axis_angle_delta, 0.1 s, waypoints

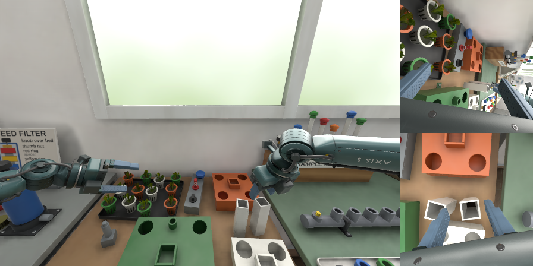R 473 -199 171, 33 7 -94, 28 -96 2, 58. L 517 242 192, 47 -77 -43, -10 -54 84, 110. Base. Head 0 20. Camera 122 0 501, 94 0 -34, 0 -100 0

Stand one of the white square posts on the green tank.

right position: 0.1 -0.5 -0.4; rotation: 0.29 -0.01 -0.96 4.0
left position: -1.5 0.1 -0.6; rotation: 0.81 -0.27 -0.53 19.8
base: 0.0 0.0 0.0
head: 0.0 1.0
